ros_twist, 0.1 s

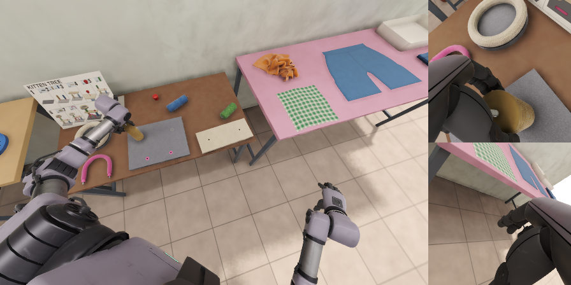R 470 -391 860, 16 -19 -97, 99 4 15, 96, tips 15 -12 123, 26 105 124, 5 106 125, -16 106 122, -40 102 103. L 342 666 845, 27 -21 -94, 62 -71 34, 55, tips 16 -12 124, 24 -82 125, 5 -83 125, -11 -40 62, -27 -38 56. Base. Head 28 67. Camera 212 27 1571, 35 19 -92, 47 -88 0

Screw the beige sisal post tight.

right_twist: {linear: {x: 0.000, y: 0.000, z: 0.000}, angular: {x: 0.00, y: 0.00, z: 0.00}}
right_gripper: {position: 0.096}
right_thumb: {thumb_x: 0.000, thumb_y: 0.000, thumb_z: 0.000}
right_index: {index_x: 0.000, index_y: 0.000, index_z: 0.000}
right_middle: {middle_x: 0.000, middle_y: 0.000, middle_z: 0.000}
right_ring: {ring_x: 0.000, ring_y: 0.000, ring_z: 0.000}
right_little: {little_x: 0.000, little_y: 0.000, little_z: 0.000}
left_twist: {linear: {x: 0.000, y: 0.000, z: 0.000}, angular: {x: -0.02, y: 0.01, z: -2.04}}
left_gripper: {position: 0.041}
left_thumb: {thumb_x: 0.000, thumb_y: 0.000, thumb_z: 0.000}
left_index: {index_x: 0.000, index_y: 0.000, index_z: 0.000}
left_middle: {middle_x: 0.000, middle_y: 0.000, middle_z: 0.000}
left_ring: {ring_x: 0.000, ring_y: 0.000, ring_z: -0.018}
left_little: {little_x: 0.000, little_y: 0.000, little_z: 0.000}
cmd_vel: {linear: {x: 0.000, y: 0.000}, angular: {z: 0.00}}
head: {pan: 0.00, tilt: 0.00}
